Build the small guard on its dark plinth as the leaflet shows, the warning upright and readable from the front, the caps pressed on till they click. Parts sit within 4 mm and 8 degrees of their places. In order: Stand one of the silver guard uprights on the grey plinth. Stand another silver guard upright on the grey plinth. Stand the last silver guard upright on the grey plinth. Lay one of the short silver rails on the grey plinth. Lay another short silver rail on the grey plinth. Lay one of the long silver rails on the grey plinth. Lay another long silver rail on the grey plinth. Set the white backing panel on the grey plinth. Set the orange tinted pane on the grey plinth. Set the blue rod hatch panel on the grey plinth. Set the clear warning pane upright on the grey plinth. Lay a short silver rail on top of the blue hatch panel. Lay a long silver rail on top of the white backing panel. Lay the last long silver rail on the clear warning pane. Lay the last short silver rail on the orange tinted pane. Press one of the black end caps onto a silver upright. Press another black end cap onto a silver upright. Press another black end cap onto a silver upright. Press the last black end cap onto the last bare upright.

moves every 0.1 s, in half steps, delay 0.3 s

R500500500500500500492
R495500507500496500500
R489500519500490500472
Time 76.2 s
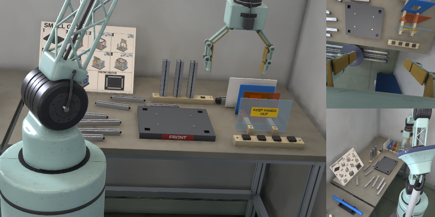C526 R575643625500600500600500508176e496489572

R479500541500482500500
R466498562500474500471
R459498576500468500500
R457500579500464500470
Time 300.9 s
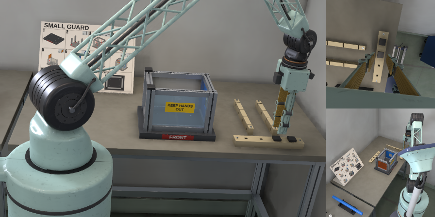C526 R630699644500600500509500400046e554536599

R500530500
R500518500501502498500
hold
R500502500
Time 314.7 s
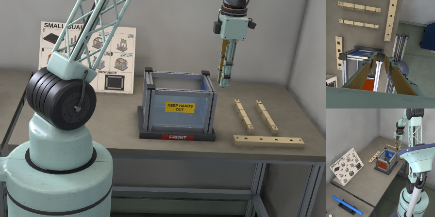C526 R570659649501600500508500400029e504496589

hold
hold
hold
hold
hold
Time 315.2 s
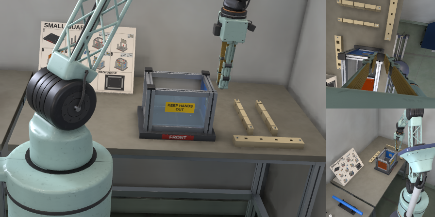C526 R570661649500600500509500400029e506497590

R486502500
R471504499
R465506498
R470508498
R482514497
R493516500
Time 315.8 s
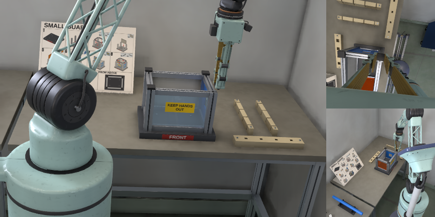C526 R566662649500600500509500400029e504496590

R500518500
R500518500
R500518500
R500516500
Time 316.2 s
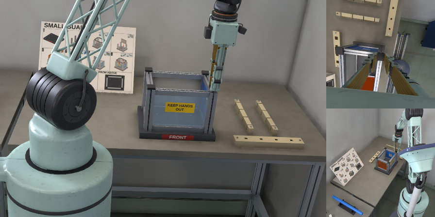C526 R562665649500600500509500400029e503496590

R500518500
R500522500
R500524500
hold
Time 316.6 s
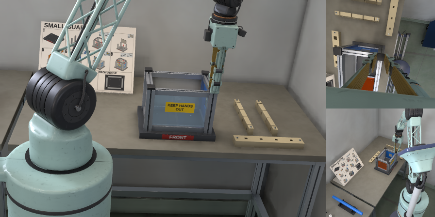C526 R562666648500600500509500400029e504497592

hold
R500514500
R500504500500500500515
R500502500
R500500500
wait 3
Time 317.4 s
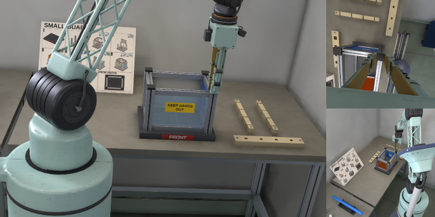C526 R562667648500600500509500400037e504497592

hold
hold
R500486500
R500468500500500500503
R501440496500500500503
